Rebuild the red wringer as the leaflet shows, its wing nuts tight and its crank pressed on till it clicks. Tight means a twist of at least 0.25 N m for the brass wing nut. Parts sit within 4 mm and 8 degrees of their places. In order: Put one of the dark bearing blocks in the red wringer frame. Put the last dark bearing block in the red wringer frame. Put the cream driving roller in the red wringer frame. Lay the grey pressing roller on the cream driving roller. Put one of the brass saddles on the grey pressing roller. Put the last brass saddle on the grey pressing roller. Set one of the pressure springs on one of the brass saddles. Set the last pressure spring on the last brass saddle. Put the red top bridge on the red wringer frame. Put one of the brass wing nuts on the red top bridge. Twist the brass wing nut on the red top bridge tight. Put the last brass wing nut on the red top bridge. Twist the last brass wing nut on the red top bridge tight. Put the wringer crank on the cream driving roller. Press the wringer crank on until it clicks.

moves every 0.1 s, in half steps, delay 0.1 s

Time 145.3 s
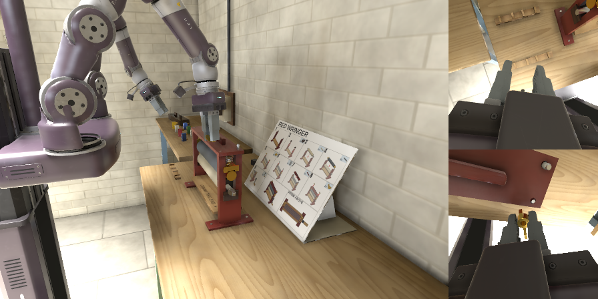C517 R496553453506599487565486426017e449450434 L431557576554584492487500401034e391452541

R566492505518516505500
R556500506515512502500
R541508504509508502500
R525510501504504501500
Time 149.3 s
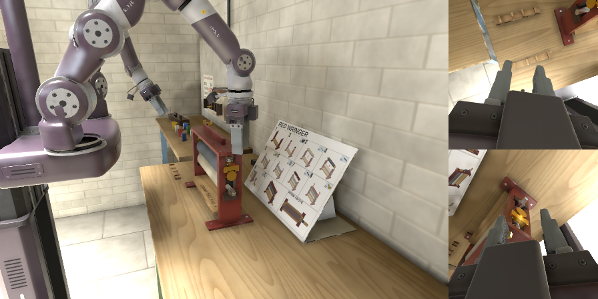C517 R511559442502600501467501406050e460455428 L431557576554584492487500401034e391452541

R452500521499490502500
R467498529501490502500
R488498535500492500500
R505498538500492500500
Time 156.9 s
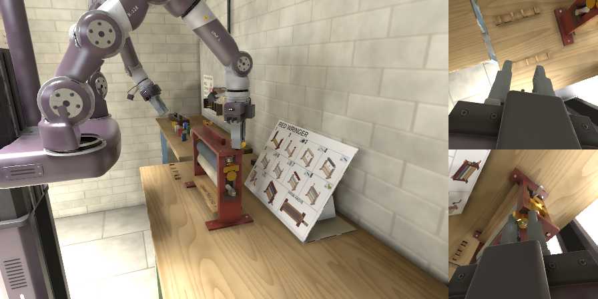C517 R511560454502600499459500409016e461458434 L431557576554584492487500401034e391452541

hold
R498500501502504499518
hold
hold
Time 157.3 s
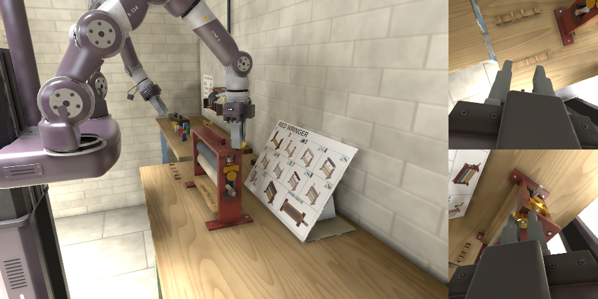C517 R511560455502600500456500410035e461459434 L431557576554584492487500401034e391452541

hold
hold
hold
R497480497 L499468496
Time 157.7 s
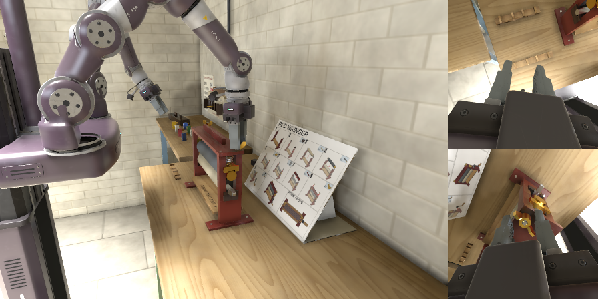C517 R511560455502600500455501411034e461459434 L431557576554584492487500401034e391452541

R498458499 L497444497
R497442497 L497456497
R499438496
R499460498
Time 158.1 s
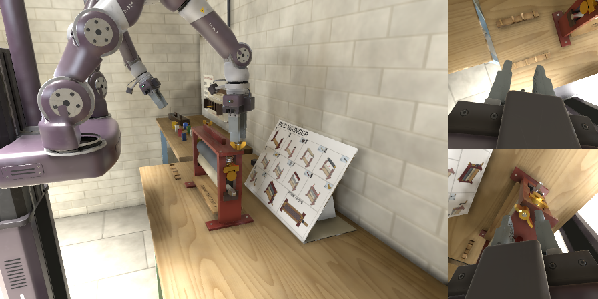C517 R511551455502600500455501411034e456454432 L431549576554584493487500401034e390449536

R500484500
hold
hold
hold
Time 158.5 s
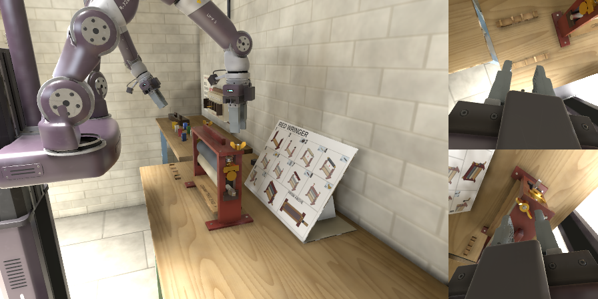C517 R511548455502600500455501411034e456454432 L431550576553584492487500401034e390449536

B503499494
B507498483
B512497469
B516496457
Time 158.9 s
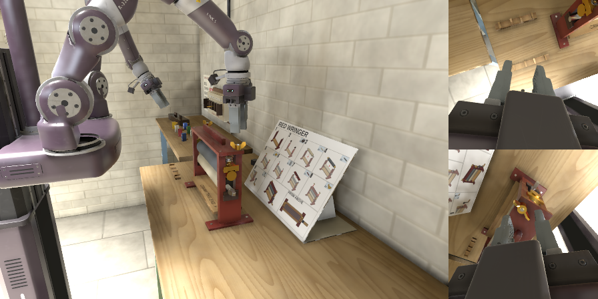C517 R513548451502600500452501412034e457454429 L437549575554584491483500401034e397449536

B521495447
B524494438
B527492430
B528491426
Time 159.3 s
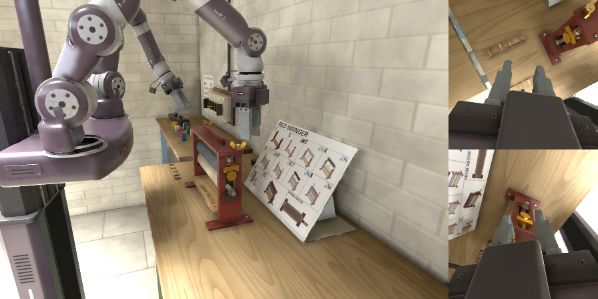C517 R520548430502600500438501421034e462454417 L466550565551584482467499405034e421449532

B530491422
B529492422
R498498499 B529492424
B528492427
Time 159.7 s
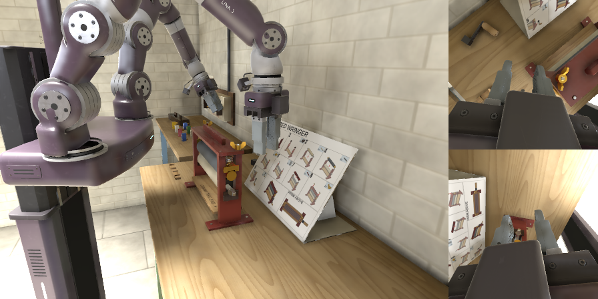C517 R525548400502600499422501437034e464454400 L502550543545584471447500415034e451449522

B525492434
B522493442
B519495451
L494496500499500498500 B514497462
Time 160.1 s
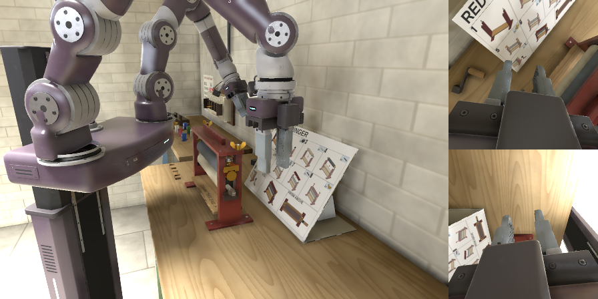C517 R523548374501600499412501453034e464454387 L527550520539584463432500427034e472449509

L496498501 B509498476
R495496504500500500500 B505499489
hold
hold
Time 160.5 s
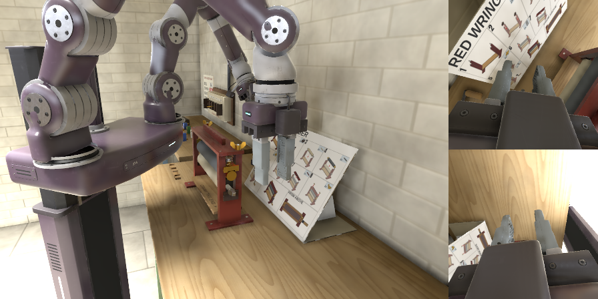C517 R521548367501600499409501459034e463454384 L534549511537584460427500431034e477449506

hold
hold
hold
hold
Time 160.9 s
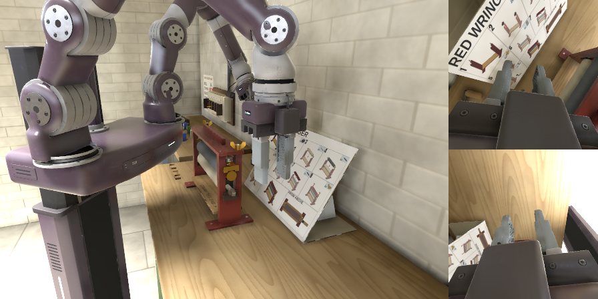C517 R521548367501600499409501458034e463454384 L534549511537584460428500431034e477449506

hold
L492512515502500501496
L485528534506502505500
L480546550511502509500
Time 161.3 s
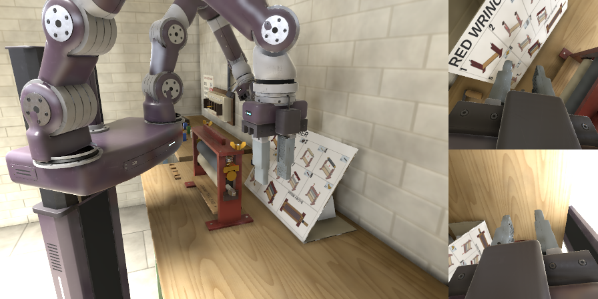C517 R521548367501600499409501458034e463454384 L534551513537585461427500431030e478450508

L476558559515502514500
L475568568520504519500
L476574574525506522500
L483574576530504524500
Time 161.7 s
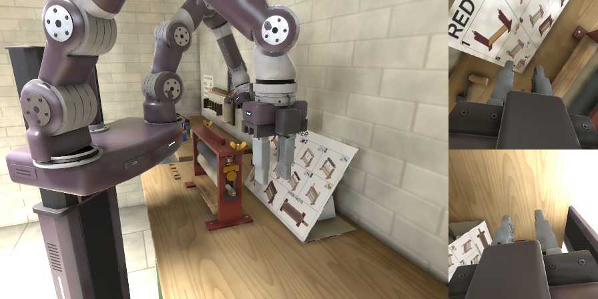C517 R521548367501600499409501458034e463454384 L529564527526592470425499433030e485457517

L489570574530504524500
L497566572532506524500
L502564570532506524500
L507562571532506524500
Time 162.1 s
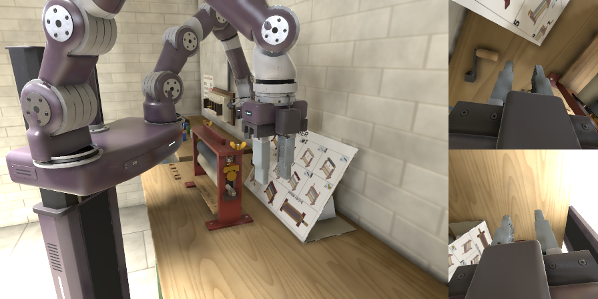C517 R521548367501600499409501458034e463454384 L528580542508599489423499437030e495467523

L512560574532504522500
L519560578532504522500
L524562579532506522500
L529560577529506519500
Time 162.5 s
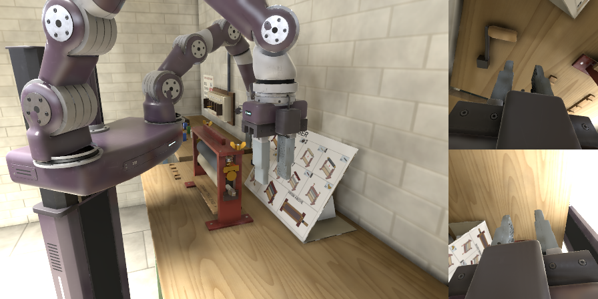C517 R521548367501600499409501458034e463454384 L531593558491599510420499439030e506482527

L534556571525504513500
L532546557519502509500
L526540546514502504500
L521530533509502502500
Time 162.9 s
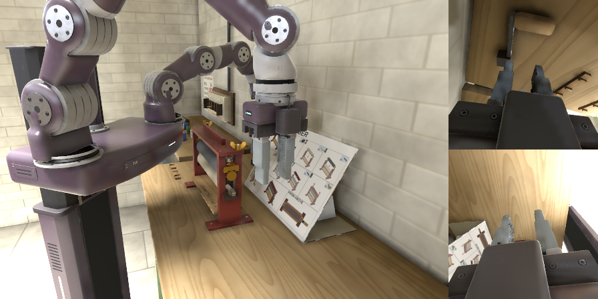C517 R521548367501600499409501458034e463454384 L538605572482595524419499441030e512499531

L515524521
L507512510
hold
hold
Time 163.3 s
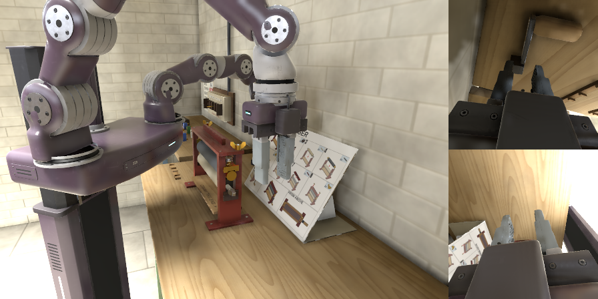C517 R521548367501600499409501458034e463454384 L541610577481595526419500442030e513505532

L498498499
L498502499
L496516499
L494530500502500501500
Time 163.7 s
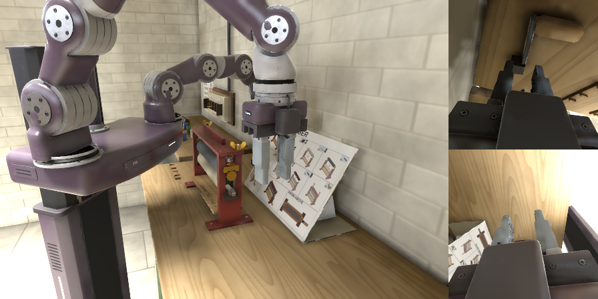C517 R521548367501600499409501458034e463454384 L540610576481595527419500442030e513506532

L494534500
L494530502502498499500
L494526502
L494520502
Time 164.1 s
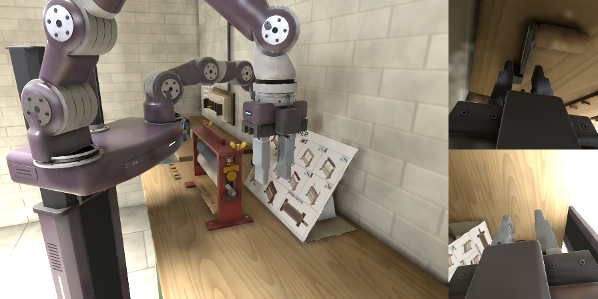C517 R521548367501600499409501458034e463454384 L540618577480594527419500441030e514512532

L494514502
L496510501
L498504501
hold
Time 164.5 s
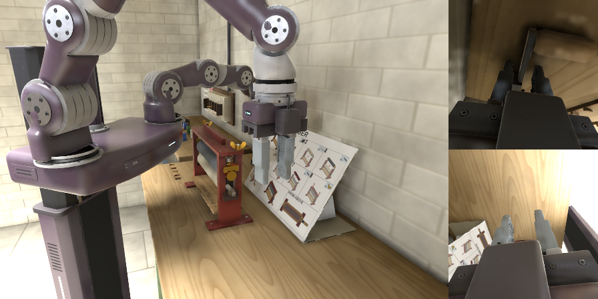C517 R521548367501600499409501458034e463454384 L539621577481594527419500441030e514515533

hold
L498498499500500500470
hold
hold
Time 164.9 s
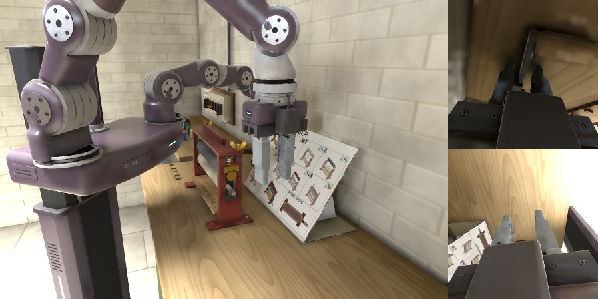C517 R521548367501600499409501458034e463454384 L539621577481594527419500441007e514515533

hold
L498494499
L498474499
L499448498
L498422499
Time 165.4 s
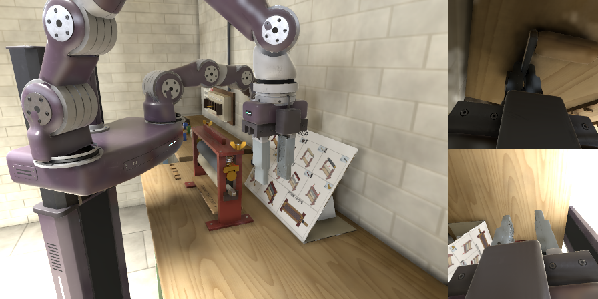C517 R521548367501600499409501458034e463454384 L539618578481594528419501441007e514510532

L495404497
L492392494
L489386493
L484386488
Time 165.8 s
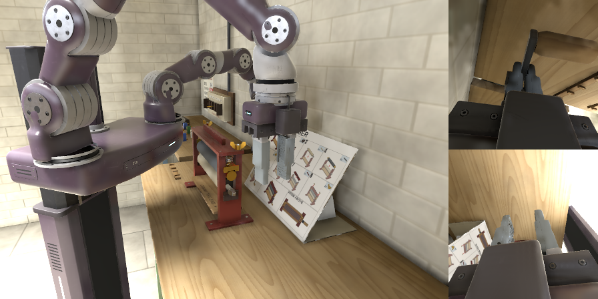C517 R521548367501600499409501458034e463454384 L538598577481594528419501442007e510492530

L480386483
L475390472
L469398459
L466418437
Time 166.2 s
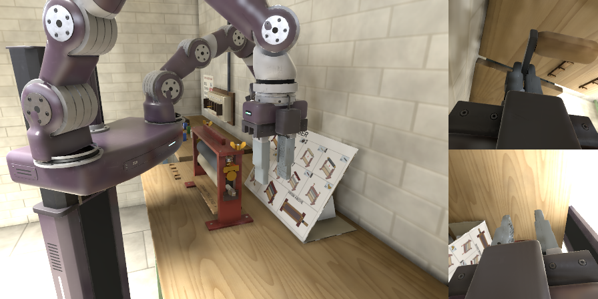C517 R521548367501600499409501458034e463454384 L535578573481594528419501441007e505478525

L466442416
L474468399
L484490390
L493506387
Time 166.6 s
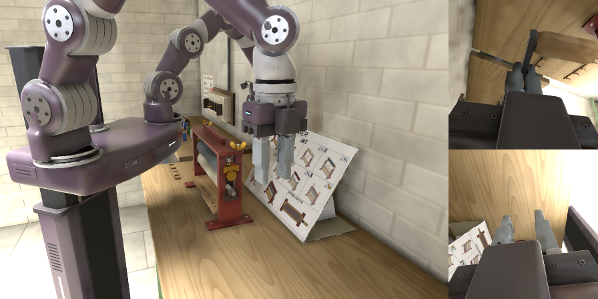C517 R521548367501600499409501458034e463454384 L529566554481594529419502441007e498462511

L499514385
L506516388499498498500
L508516389500496494500
L512516386500492485500
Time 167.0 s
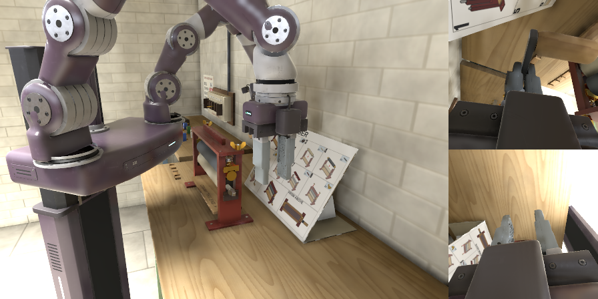C517 R521548367501600499409501458034e463454384 L530569531482594529420503441007e500460499

L515516389499486477500
L514514393498482471500
L512512402493480469500
L512510409489476470500
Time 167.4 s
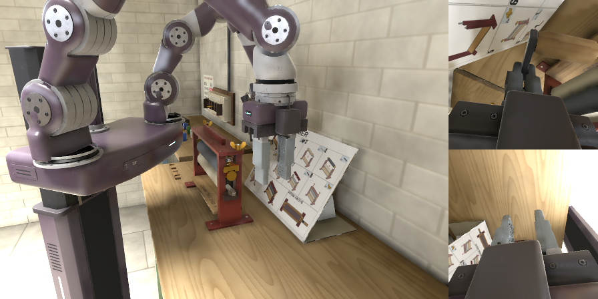C517 R521548367501600499409501458034e463454384 L533573509495596528428516433007e498459487

L511510413486474473500
Re501502498 L511508419482474476500e498494471
L508508422479474479500
L506508423477472486500
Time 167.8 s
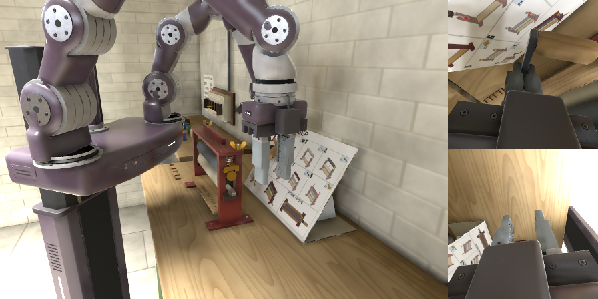C517 R521548367501600499409501458034e463454384 L536575491509598519446521419007e496458481

L504506424476470490500
L502506424476468497500
L499506427477468501500
L497506428479468506500
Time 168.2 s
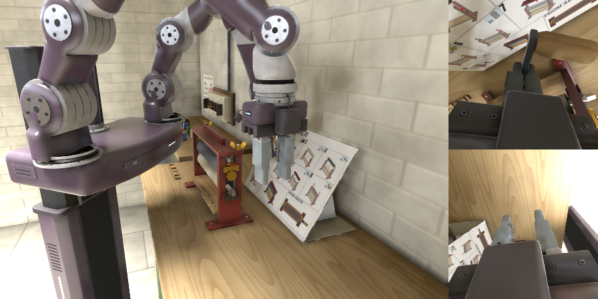C517 R521548367501600499409501458034e463454384 L537577475511599506467510406007e497459476

L498504430479468513500
L493506429480470517500
L492506431483472520500
L487506431486472523500
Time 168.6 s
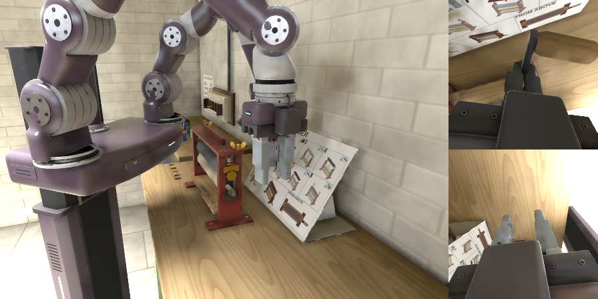C517 R521548367501600499409501458034e463454384 L536578461502600495489496401007e501462471

L487506431489472526500
L483506430492474530500
L479508429495476531500
L473512425497478530500
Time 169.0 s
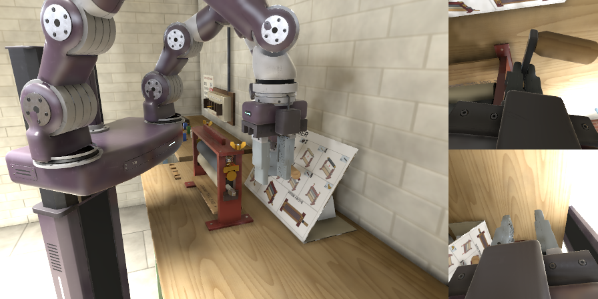C517 R521548367501600499409501458034e463454384 L534580446483598489510490401007e506468465

L464520423499478532500
L450534438502480529500
L440544462504484526500
L445544498503488518500
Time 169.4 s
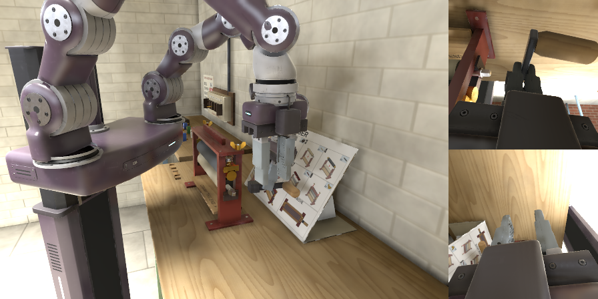C517 R521548367501600499409501458034e463454384 L525586433465593486526496404007e510477457

L456538528503492511500
L472528538502496506500
L482518530501498504500
L491508517
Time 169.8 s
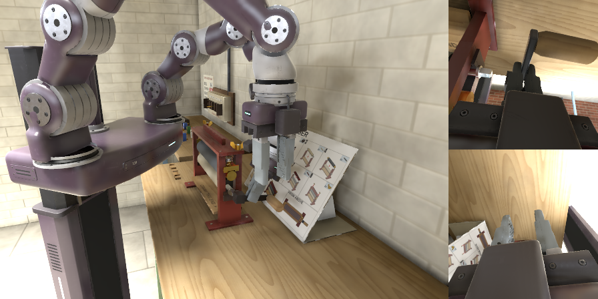C517 R521548367501600499409501458034e463454384 L518594437458590486531500405007e513481458

L496502507
hold
hold
L497500505
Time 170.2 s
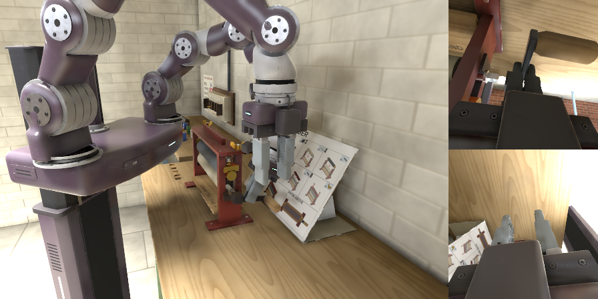C517 R521548367501600499409501458034e463454384 L517595439458590486532501405007e513481458

L498502509500498500500
L497502511
L495500512
L495498512
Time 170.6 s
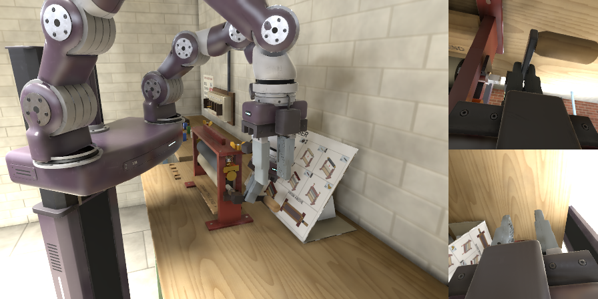C517 R521548367501600499409501458034e463454384 L517596440457589486532501405007e513481460

L495498512
L494498514
L492498515
L492496515
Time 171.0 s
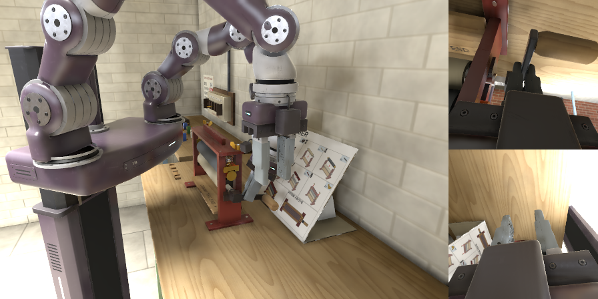C517 R521548367501600499409501458034e463454384 L516596443458589486533500405007e513481461

L494496514
L497498509
L497498505
hold
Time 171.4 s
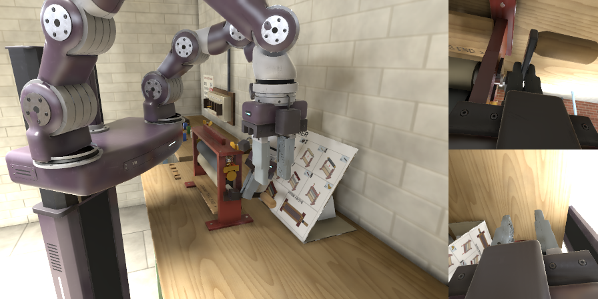C517 R521548367501600499409501458034e463454384 L515596445458589486532501405007e513480463

L498498501
L498498501
L496498507
L493498512
L492498515
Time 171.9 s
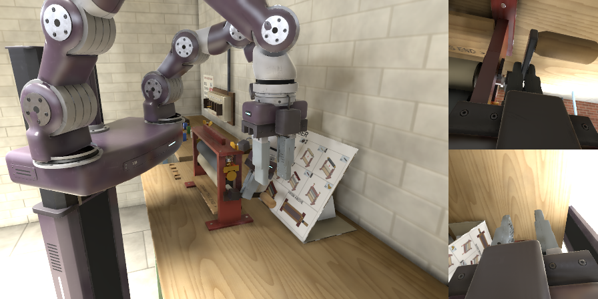C517 R521548367501600499409501458034e463454384 L515596446458590486533500406007e513480463

L491498517502502499500
L491498519
L491498519
hold
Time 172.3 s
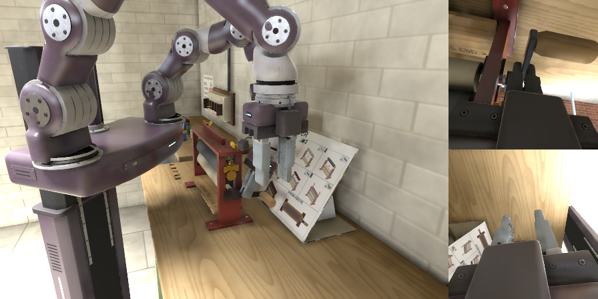C517 R521548366501600500409501458034e463454384 L515595447458590485533500406007e513479464

hold
L494498508
L498498499
L500498494
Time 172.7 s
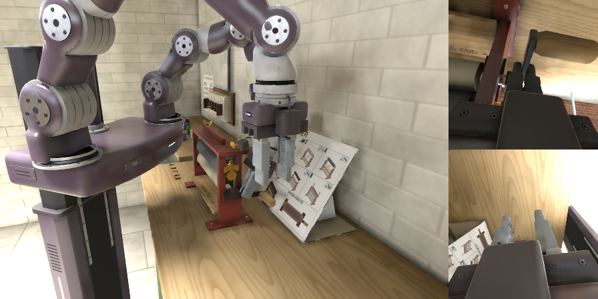C517 R521548367501600499409501458034e463454384 L515595447458590486533501406007e513480464

L501498489
hold
L502498491
hold
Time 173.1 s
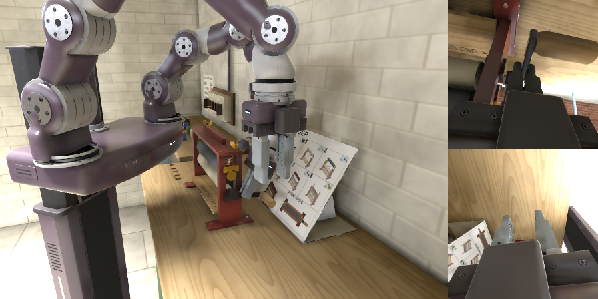C517 R521548367501600499409501458034e463454384 L515595446458590487532501405007e513480463

hold
hold
L502498493499500498511
hold
hold
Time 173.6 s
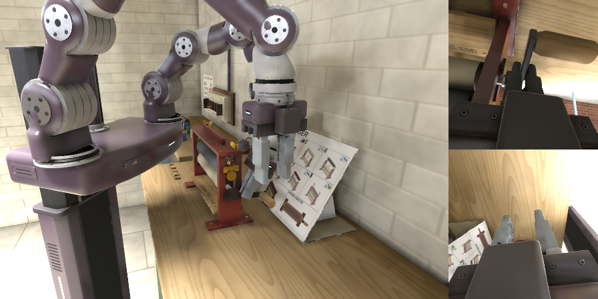C517 R521548367501600499409501458034e463454384 L515595445458590487532501405018e513480462

hold
hold
hold
hold
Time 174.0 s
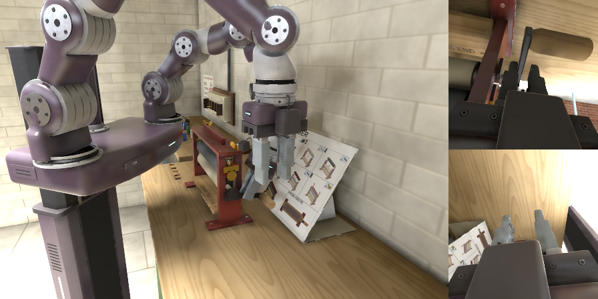C517 R521548367501600499409501458034e463454384 L515595445458590487532501405018e513480462

hold
hold
L499500502
hold
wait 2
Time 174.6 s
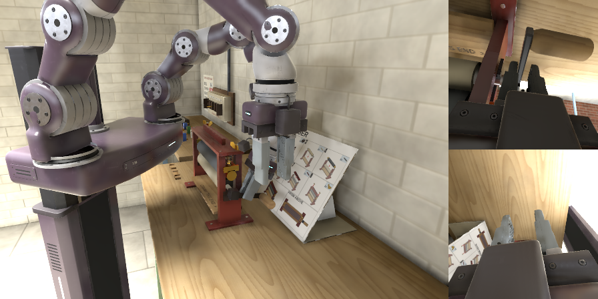C517 R521548367501600499409501458034e463454384 L515596445458590487532501405018e513480462

L507480504
L516464504499500498500
L529458498503500489500
L538462488508500477500
L543470483512500469500
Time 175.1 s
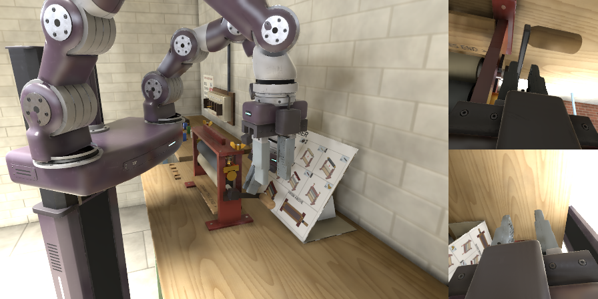C517 R521548367501600499409501458034e463454384 L520589445463592488532501405018e509474463

L540480480513500467500
L542490479510502466500
L543496477510502466500
L537514478508500472500
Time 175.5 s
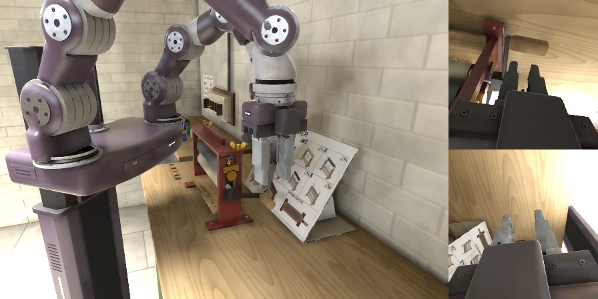C517 R521548367501600499409501458034e463454384 L530586441486599496532501405018e504469458

L528530481506500477500
L514534490504500486500
L501534498
L499550502
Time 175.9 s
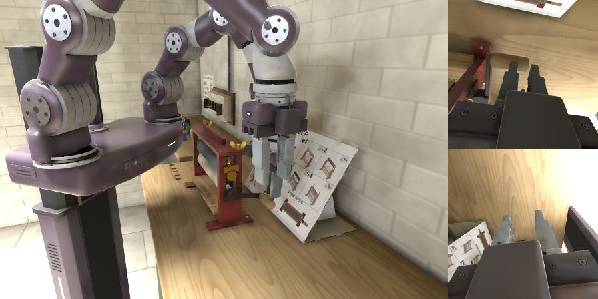C517 R521548367501600499409501458034e463454384 L535592437499600501532501405018e505474454

L499568502
L483574499
L464572492
L447566485
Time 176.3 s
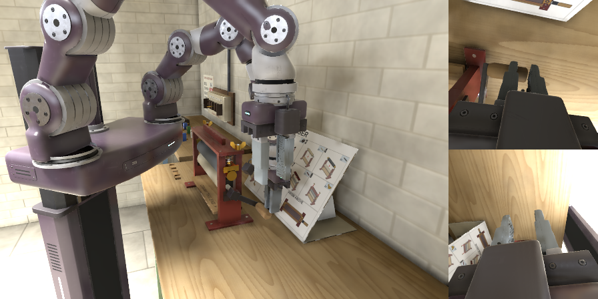C517 R521548367501600499409501458034e463454384 L533605437499600501532501405018e509485449

L438556481
L445538485
L460520491
L476508497
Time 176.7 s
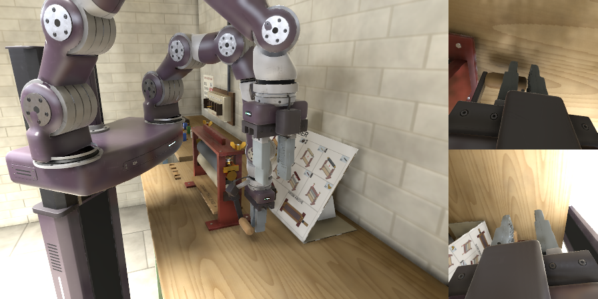C517 R521548367501600499409501458034e463454384 L522616433500600501532501405018e507491443

L489502499
hold
hold
L489498499500500500532
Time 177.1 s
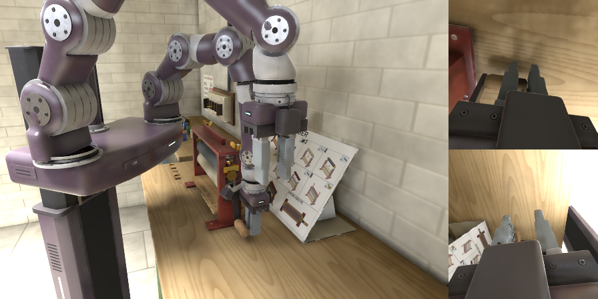C517 R521548367501600499409501458034e463454384 L520617433500600500532500405018e507491442

L484498496
L485498498
L488498502
L494494500
